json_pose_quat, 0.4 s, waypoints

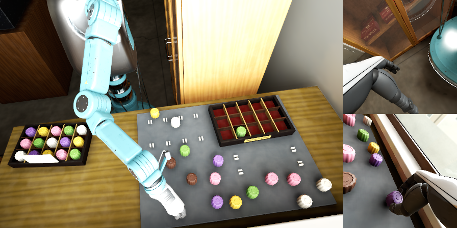R 94 -817 870, 0 0 -100, 37 -93 0, 20, tips 15 22 124, 15 71 125, 6 44 69. L 40 350 493, -34 0 -94, -94 0 34, 96, tips 15 12 123, 21 -106 124, 4 -106 125. Base. Camera 78 -991 1642, 13 57 -81, 95 -31 -6
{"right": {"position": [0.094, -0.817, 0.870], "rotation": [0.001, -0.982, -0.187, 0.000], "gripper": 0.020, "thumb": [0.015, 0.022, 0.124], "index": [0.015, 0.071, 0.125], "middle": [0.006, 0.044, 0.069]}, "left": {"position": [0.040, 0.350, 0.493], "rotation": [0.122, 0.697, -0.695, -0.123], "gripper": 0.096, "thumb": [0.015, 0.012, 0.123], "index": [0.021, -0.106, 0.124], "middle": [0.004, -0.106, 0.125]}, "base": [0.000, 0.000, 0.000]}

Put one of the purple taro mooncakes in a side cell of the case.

{"right": {"position": [0.134, -0.794, 0.919], "rotation": [0.000, -0.980, -0.200, 0.000], "gripper": 0.005, "thumb": [0.016, 0.026, 0.124], "index": [0.016, 0.067, 0.125], "middle": [0.006, 0.044, 0.067]}}
